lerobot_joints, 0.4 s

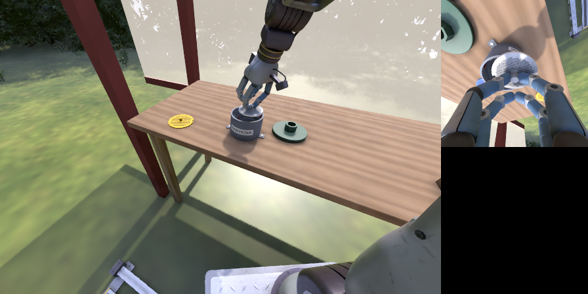R joints -3 4 111 11 48 -122, 817 64 158, 29 15 -94, -49 87 -1, 9, tips 18 -12 147, 18 13 146, -18 6 144, -18 -7 144. Torso joints 195. Base. Head -3 42. Camera 333 186 394, 74 -4 -67, -5 -100 0
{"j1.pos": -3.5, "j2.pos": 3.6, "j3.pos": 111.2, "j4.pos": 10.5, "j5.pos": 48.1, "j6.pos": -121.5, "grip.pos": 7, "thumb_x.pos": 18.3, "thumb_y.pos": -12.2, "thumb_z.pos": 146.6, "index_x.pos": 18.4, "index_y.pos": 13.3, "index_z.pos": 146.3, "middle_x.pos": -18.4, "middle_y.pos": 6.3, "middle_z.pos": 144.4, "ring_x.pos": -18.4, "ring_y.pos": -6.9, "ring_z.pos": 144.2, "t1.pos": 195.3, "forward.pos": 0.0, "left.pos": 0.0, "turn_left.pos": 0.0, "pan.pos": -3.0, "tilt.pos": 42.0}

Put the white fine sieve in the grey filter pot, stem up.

{"j1.pos": -0.7, "j2.pos": 11.6, "j3.pos": 102.2, "j4.pos": 16.7, "j5.pos": 53.3, "j6.pos": -144.2, "grip.pos": 0, "thumb_x.pos": 18.3, "thumb_y.pos": -6.7, "thumb_z.pos": 144.5, "index_x.pos": 18.4, "index_y.pos": 5.2, "index_z.pos": 143.2, "middle_x.pos": -18.4, "middle_y.pos": 3.7, "middle_z.pos": 143.3, "ring_x.pos": -18.4, "ring_y.pos": -4.2, "ring_z.pos": 143.0, "t1.pos": 195.3, "forward.pos": 0.0, "left.pos": 0.0, "turn_left.pos": 0.0, "pan.pos": -3.1, "tilt.pos": 42.0}
